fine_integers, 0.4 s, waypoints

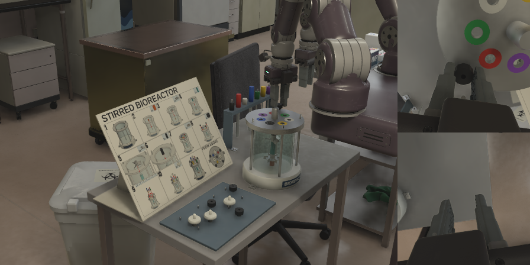R 413 -316 233, 0 0 -100, -1 -100 0, 30. L 382 -89 226, 0 0 -100, 46 89 0, 24. Base. Camera -407 1241 782, 59 -70 -40, -76 -65 0
41288,-31616,23347,-31390,89,-56,3005,38187,-8861,22599,7391,30520,-75,2388,0,0,0

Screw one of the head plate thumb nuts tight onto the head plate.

41386,-31587,23303,-31393,89,-44,3005,38304,-8802,22455,-5184,30982,-38,3888,-2,13,2
